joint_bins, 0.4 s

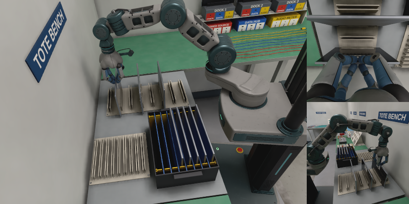R joints 38 -41 42 66 -1 72 -55, 674 -71 156, -1 0 -100, 52 85 0, 11, tips 0 -14 156, 14 0 157, 0 16 157, -16 0 156. Torso joints 588. Base. Camera 346 710 795, 13 -70 -70, -99 -12 -7

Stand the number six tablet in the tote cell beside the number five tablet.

128 127 126 128 132 128 125 0 128 134 124 121 128 121 128 121 121 135 128 121 128 128 128 128
